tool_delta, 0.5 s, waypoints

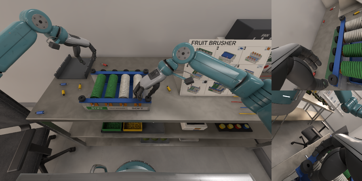R 43 383 272, -12 99 -3, -95 -12 -29, 35, tips 9 23 124, 23 72 125, 6 72 125. L -245 324 458, 0 100 1, -71 1 -70, 36, tips 15 -21 124, 24 -72 125, 7 -72 125. Base. Head 0 52. Camera 1358, 0 78 62, 100 0 0

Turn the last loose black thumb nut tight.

R523522504500501500502t509498501i500500500m500500500 L500500500t500500500i500500500m500500500 B500500500
